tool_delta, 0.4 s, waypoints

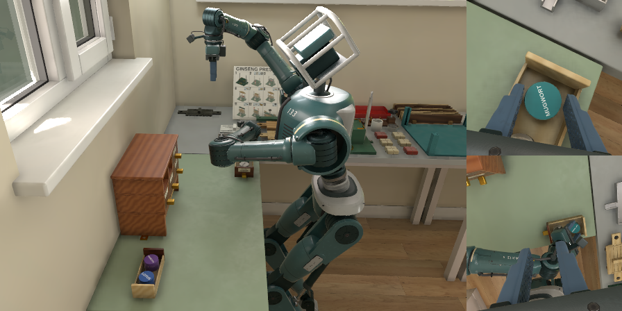R -69 421 1408, -1 100 0, 3 0 100, 27. L 59 803 1498, -10 83 54, 98 -1 20, 46. Base. Camera 851, 1 47 88, 100 -1 0

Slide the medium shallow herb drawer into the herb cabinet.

R500499500 L493492445497484507499 B500500500
